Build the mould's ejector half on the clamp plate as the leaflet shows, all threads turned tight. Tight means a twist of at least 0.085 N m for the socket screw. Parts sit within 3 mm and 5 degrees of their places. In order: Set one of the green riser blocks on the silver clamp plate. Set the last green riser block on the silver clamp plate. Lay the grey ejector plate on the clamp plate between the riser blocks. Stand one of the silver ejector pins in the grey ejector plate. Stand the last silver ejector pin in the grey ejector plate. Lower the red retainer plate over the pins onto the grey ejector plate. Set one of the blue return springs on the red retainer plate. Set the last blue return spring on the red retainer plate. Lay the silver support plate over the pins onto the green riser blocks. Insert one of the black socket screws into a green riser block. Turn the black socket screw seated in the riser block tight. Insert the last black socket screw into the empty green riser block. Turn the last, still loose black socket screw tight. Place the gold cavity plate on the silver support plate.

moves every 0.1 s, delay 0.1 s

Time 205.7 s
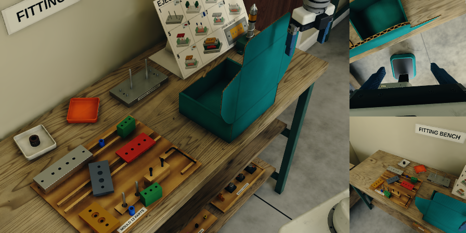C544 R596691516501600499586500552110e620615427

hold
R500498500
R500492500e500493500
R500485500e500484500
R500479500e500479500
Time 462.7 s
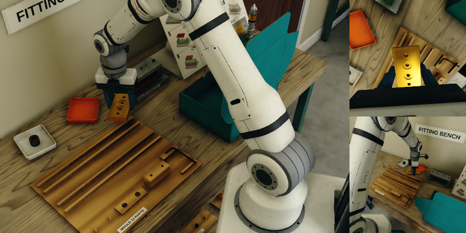C544 R465732501505600495598494482058e511612456

R507497555503515501500
R508497555502515501500
R507497555502514502500
R507497554502514502500
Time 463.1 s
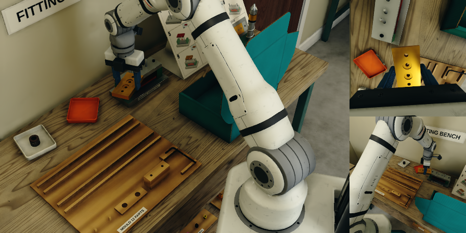C544 R468732526503600497592496460058e513621468

R507497554502514501500
R507498554502514501500
R507501551501514501500
R505508537501512501500
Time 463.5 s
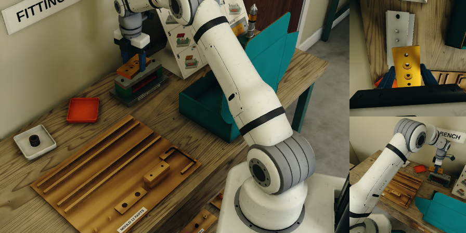C544 R470732547502600499582498443058e515630477

R503514522501509501500
R501509509
R500501502501501501500
hold
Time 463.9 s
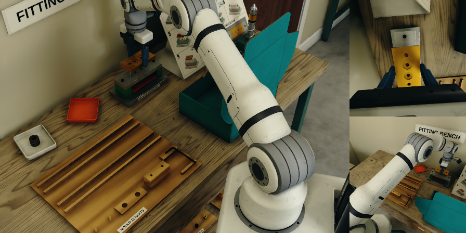C544 R472737558500600500574500433058e515641484

hold
hold
hold
R500498499
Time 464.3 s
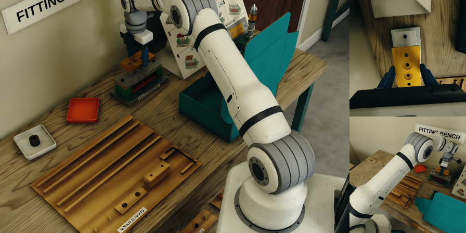C544 R472737558500600500574500433058e515641484

R500500500500500499500
R500502500
R500503500
R501502499
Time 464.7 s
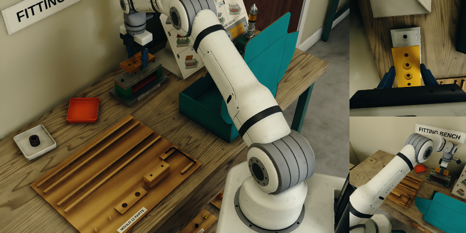C544 R472739558501600500574499433058e515642484

R501502499
R500502499
R500503499
R500503500
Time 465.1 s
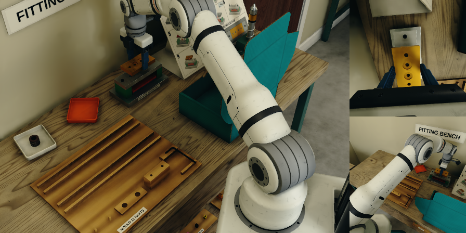C544 R472741558501600500574499433058e514643485

R501502500
R501502500
R501503499
R500503499
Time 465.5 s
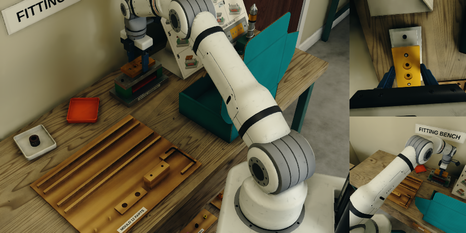C544 R472743558501600500574500433058e514645485

R500502499
R500502499
R500502500
R501503500
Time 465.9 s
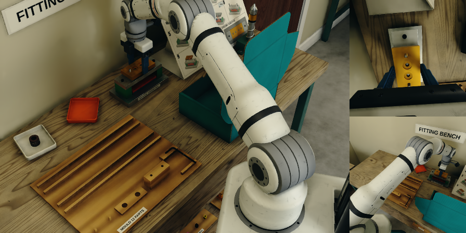C544 R472745558501600500574499433058e514646486

R501502500
R500501499
hold
hold
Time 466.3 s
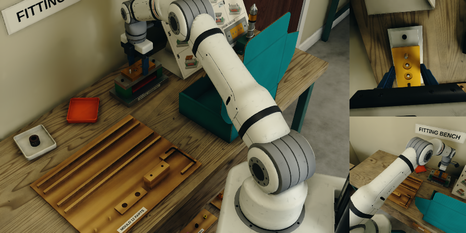C544 R472746558501600500574500433058e514646486

R500498500
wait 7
R500499500500500500513
hold
hold
hold
hold
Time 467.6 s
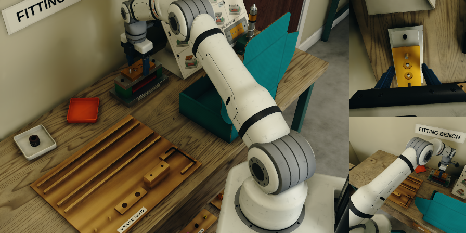C544 R472746558501600500574500433071e514647486

hold
R501499499
R501491499
R501481498
R504468494
